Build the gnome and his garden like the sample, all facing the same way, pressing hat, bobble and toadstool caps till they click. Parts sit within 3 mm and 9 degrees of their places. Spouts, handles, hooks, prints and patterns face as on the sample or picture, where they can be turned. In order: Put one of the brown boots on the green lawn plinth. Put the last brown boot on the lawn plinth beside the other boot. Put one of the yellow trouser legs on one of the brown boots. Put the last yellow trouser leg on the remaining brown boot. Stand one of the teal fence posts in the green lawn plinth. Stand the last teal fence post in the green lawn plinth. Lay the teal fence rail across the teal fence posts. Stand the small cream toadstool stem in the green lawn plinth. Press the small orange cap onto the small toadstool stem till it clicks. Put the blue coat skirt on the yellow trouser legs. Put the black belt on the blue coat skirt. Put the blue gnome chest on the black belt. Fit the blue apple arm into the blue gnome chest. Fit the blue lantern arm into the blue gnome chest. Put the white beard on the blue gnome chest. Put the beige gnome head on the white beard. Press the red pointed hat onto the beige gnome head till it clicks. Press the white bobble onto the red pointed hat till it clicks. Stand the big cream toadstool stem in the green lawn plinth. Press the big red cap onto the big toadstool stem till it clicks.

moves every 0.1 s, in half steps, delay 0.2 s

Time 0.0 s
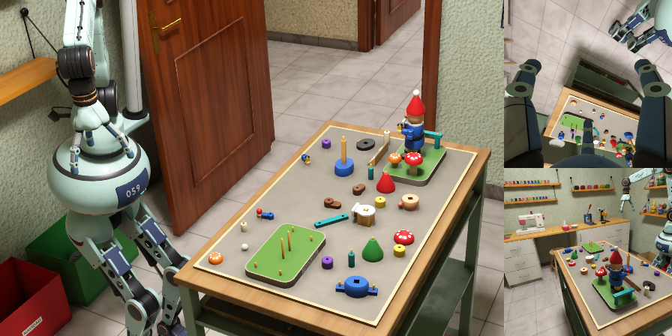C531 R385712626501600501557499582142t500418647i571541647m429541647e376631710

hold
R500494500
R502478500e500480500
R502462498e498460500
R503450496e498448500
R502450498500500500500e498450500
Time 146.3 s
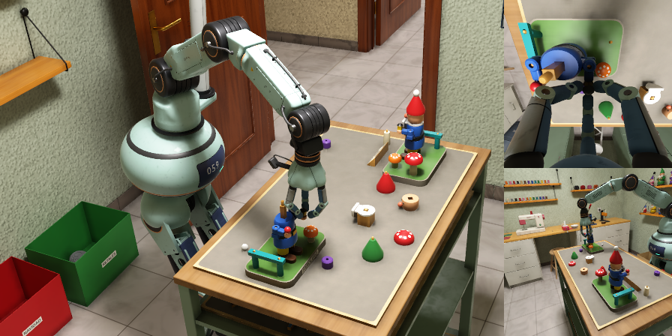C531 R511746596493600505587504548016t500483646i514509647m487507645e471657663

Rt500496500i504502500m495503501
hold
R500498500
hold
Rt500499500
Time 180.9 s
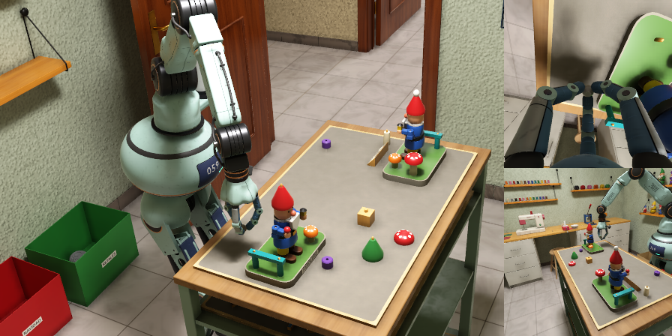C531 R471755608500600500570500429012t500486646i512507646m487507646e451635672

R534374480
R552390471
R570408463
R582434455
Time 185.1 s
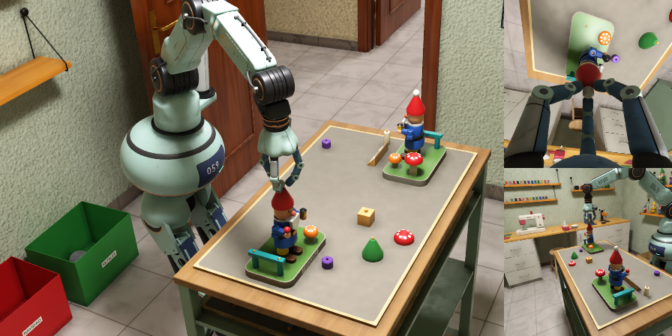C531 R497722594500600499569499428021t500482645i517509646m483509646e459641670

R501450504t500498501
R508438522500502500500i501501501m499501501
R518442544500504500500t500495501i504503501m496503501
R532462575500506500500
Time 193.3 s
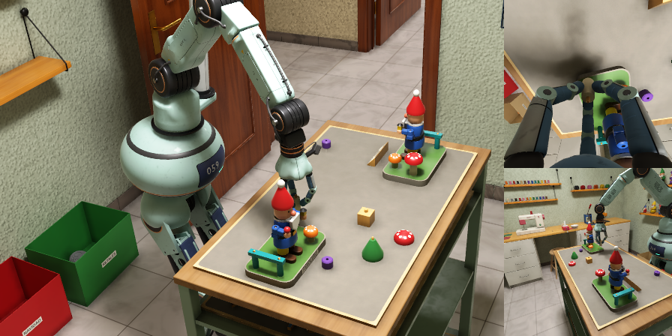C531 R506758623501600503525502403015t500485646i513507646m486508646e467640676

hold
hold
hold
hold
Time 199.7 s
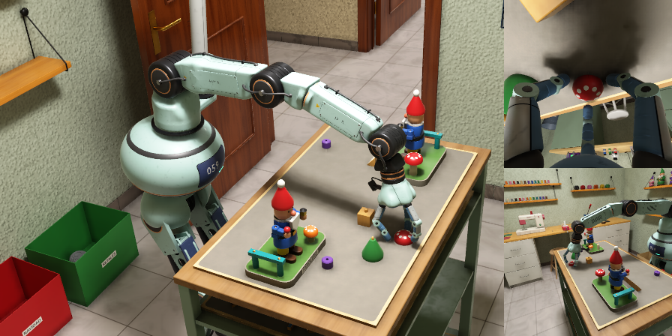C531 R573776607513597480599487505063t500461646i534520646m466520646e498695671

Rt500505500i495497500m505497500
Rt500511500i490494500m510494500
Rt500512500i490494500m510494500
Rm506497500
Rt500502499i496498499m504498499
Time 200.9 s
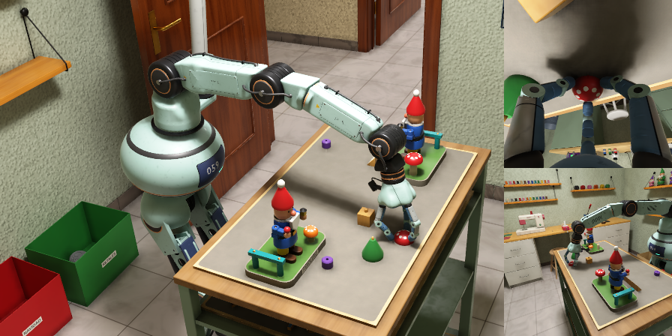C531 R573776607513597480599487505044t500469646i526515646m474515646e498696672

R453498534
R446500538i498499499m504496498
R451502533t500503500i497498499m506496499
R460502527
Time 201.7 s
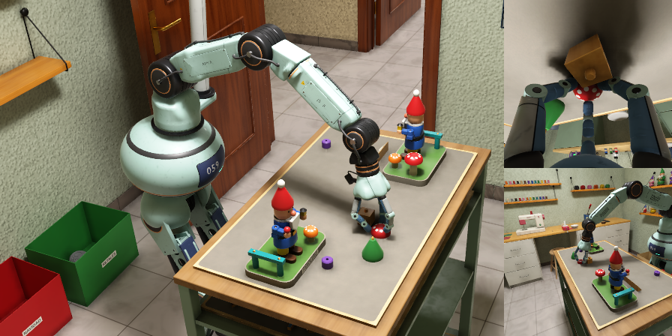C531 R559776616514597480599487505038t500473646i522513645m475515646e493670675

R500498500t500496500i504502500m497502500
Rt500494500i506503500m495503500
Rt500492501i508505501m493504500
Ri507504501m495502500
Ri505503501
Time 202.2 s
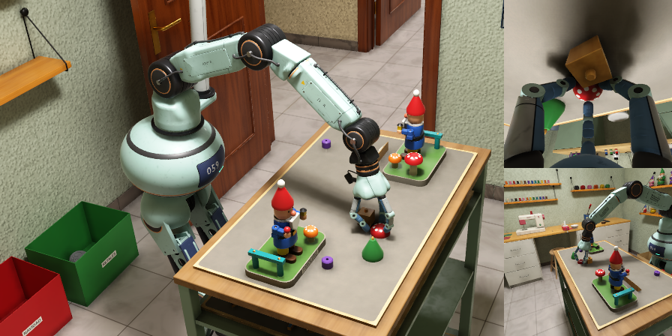C531 R559775617513597480599487505045t500469646i525514645m472517646e493669675

R500498500t500498500
R500482498507502503500
R503466496515504509500t500496500i504502500m497502500
R506468491522504514500
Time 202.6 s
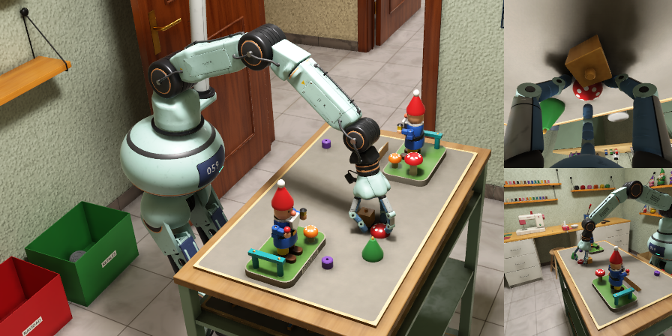C531 R559775616513597480599487505058t500463647i531518646m468519646e493669675

R509478485525504517500
R509486485524504515500
R503492493515502509500
hold
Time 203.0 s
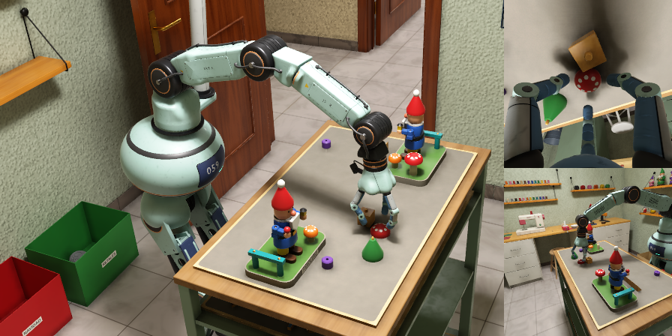C531 R560769615504600494600496501064t500460647i535520646m465520646e494679672

hold
hold
R500518500
R498534502500498500500
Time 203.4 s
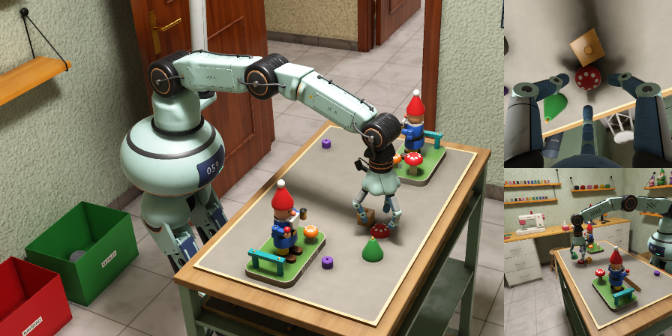C531 R560768615500600501600500500065t500460647i535520646m465520646e495688670

R498538502
R500532500500498500500
R500526500500498500500
R500520500
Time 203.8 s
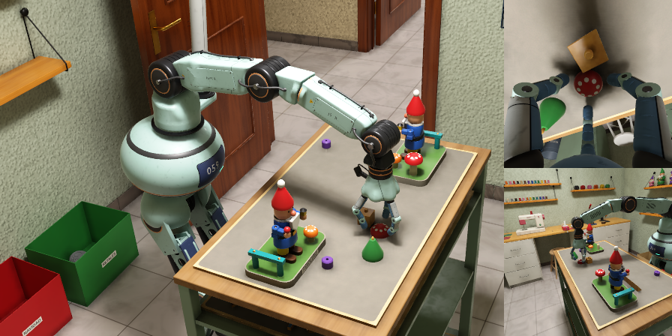C531 R560773615500600501600500501065t500460647i535520646m465520646e496690669

hold
hold
hold
Rt500512500i490494500m510494500
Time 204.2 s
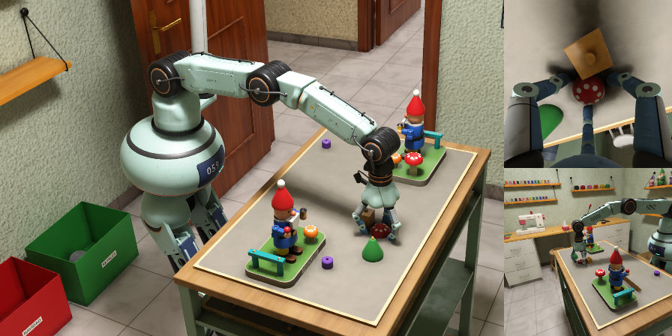C531 R560777615500600501600500502065t500460647i535520646m465520646e496693669

hold
Rt500510500i490494500m510494500
Rt500502500i500501500m501500500
Rt500504499i496498499m504498499
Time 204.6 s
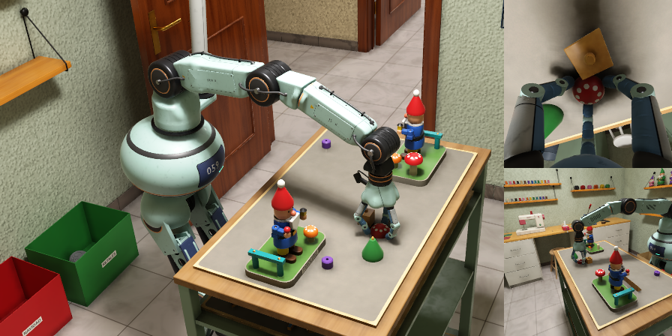C531 R560777615500600501600500502049t500468647i528516647m471516647e496693669

Rt500506498i494496498m506497498
hold
Rt500506498i493496498m508496498
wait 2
R500474500
R496442499
R486408499
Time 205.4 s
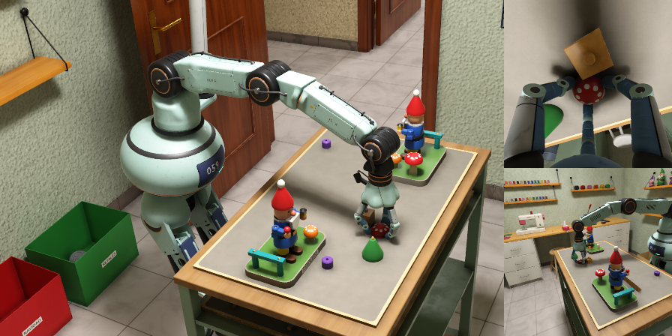C531 R560777615500600501600500502047t500470647i528516647m472516647e496693669

R471392503
R446394504
R418412503
R393446504500492500500
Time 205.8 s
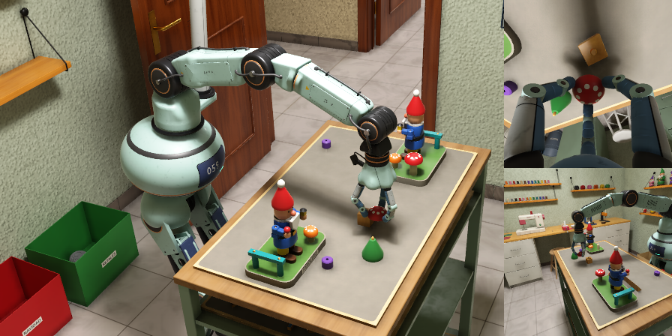C531 R557760615500600501600500502047t500470647i528516647m472516647e493678671

R377478505500484502500
R369502505500476502500
R373518506502470502500
R381528506502470502500
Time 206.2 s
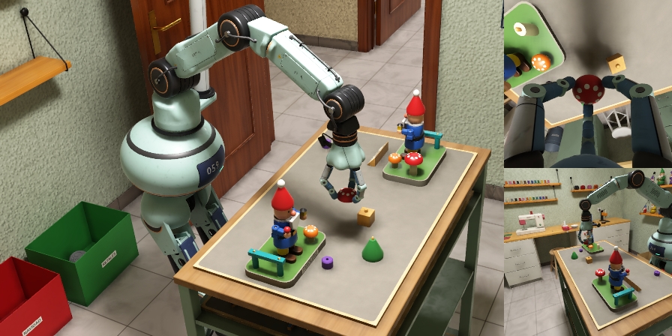C531 R535747616501600500600499508047t500470647i528516647m472516647e479652674

R393532506502474502500
R422532505500482502500
R451532503500488502500
R478522500
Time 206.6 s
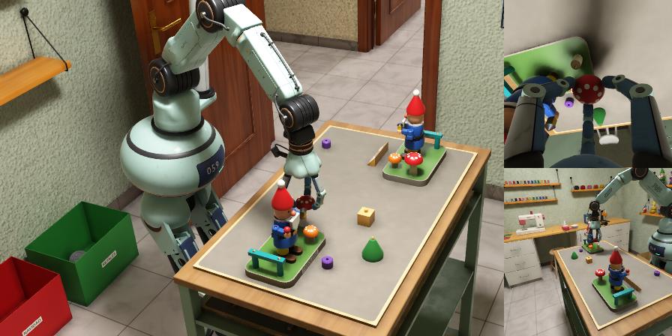C531 R509752617501600500596499529047t500470647i528516647m472516647e468641675

hold
R500500500
hold
Rt500507498i491494497m509495497
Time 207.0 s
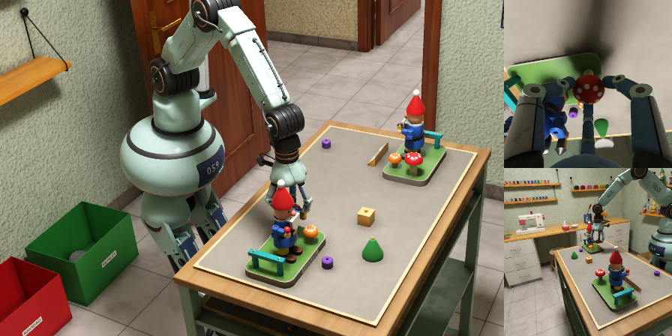C531 R503757617500600500594500534047t500470647i528516647m472516647e466641674

R500502500t500511497i487492495m513492495
R500506500502498498500t500512496i485491494m515491494
R500510500
R500512500500500498500
R500512500
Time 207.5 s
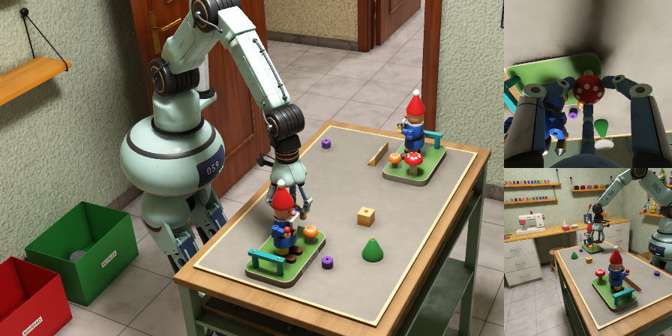C531 R503757617500600501594499534046t500470647i527516646m472516646e466641674

R500512500
R500512500
R500512500
R500510500
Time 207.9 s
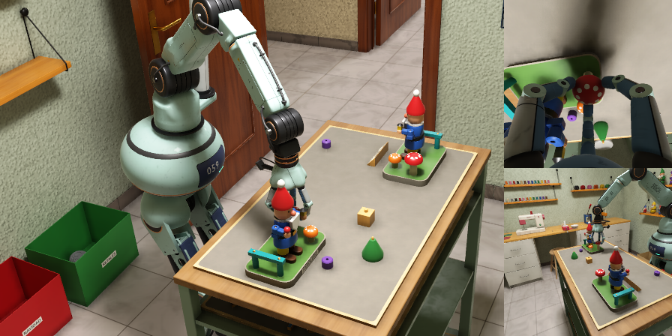C531 R503760617501600501594499534046t500470647i527516646m472516646e466643673

R500512500
R500514500
hold
hold
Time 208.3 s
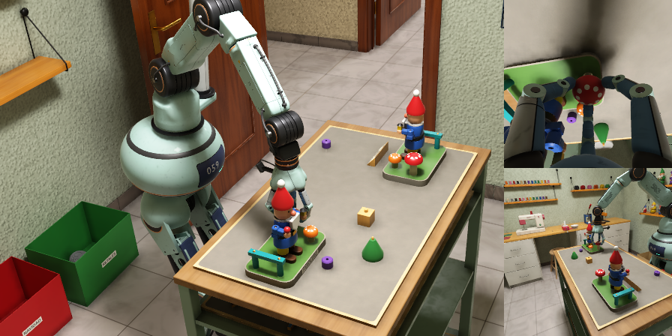C531 R503762617501600501594499534046t500471646i527516646m473516646e467643672

hold
R500504500t500506498i492496498m508496498
R500500500t500501500i499500500m501500500
R500500500t500498500i502501500m499501500
Rt500496500i503502500m497502500
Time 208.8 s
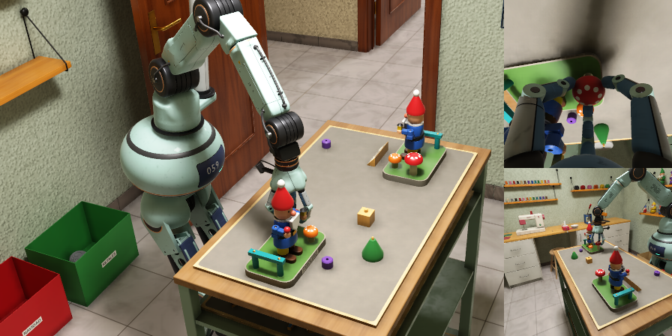C531 R503762617501600501594499534046t500470646i528516646m472516646e467644672

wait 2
Rt500498500m500499500
Rm500499500
R500494500i499500500
R500474500
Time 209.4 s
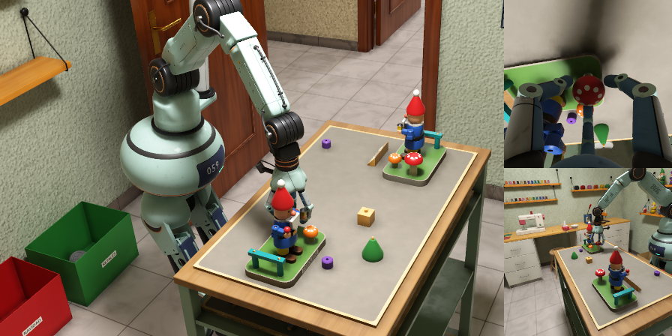C531 R503762617501600501594499534055t500465647i531518646m469518646e467644672

R498450502
R492424500
R480406500t500494500i506503500m495504500
R457404502t500482500i516509500m485509500
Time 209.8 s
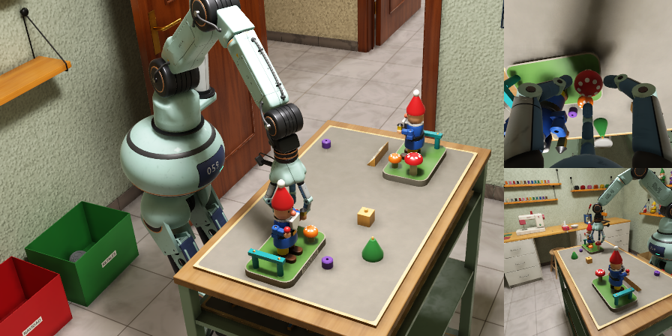C531 R502754617501600501594499534054t500465647i530518646m469517646e465641674

R432414505t500484500
R409438505500500502500
R393458506i504502500
R393478506
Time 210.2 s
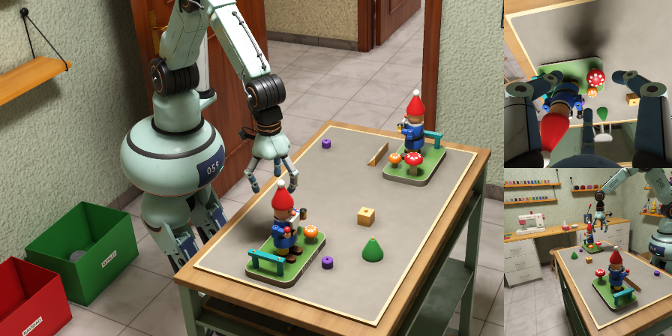C531 R491735618502600501594498534085t500449647i544525646m457525647e456630682

R407492505
R432508503
R455518503
R480514500
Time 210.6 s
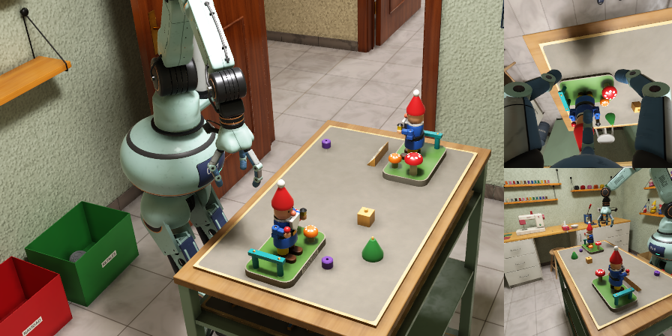C531 R470731619501600500594499534089t500447647i546526646m454526646e446624688

R494506501
hold
hold
hold
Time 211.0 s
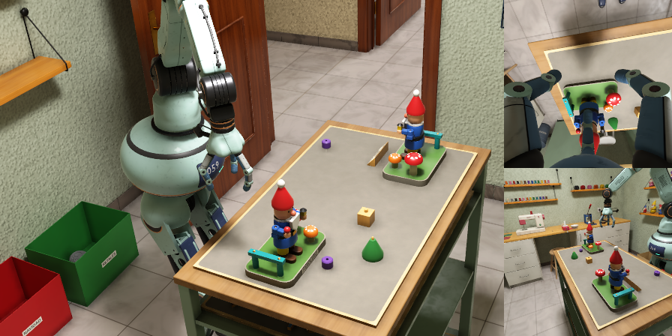C531 R466733619501600501594499534089t500447647i546526646m454526646e444623688

hold
hold
hold
hold
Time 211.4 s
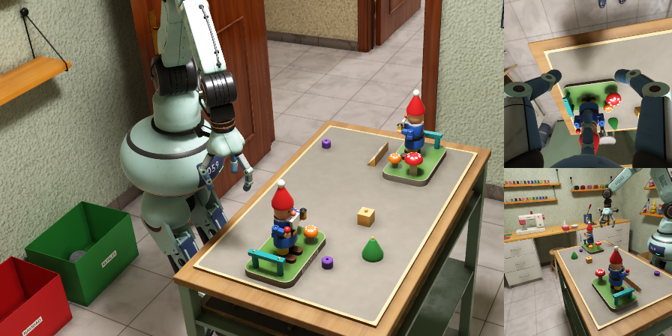C531 R466733619501600501594499534089t500447647i546526646m454526646e444623688

hold
hold
hold
hold
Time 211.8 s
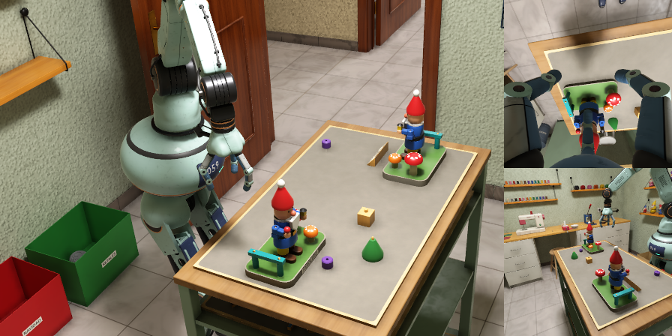C531 R466733619501600501594499534089t500447647i546526646m454526646e444623688

done
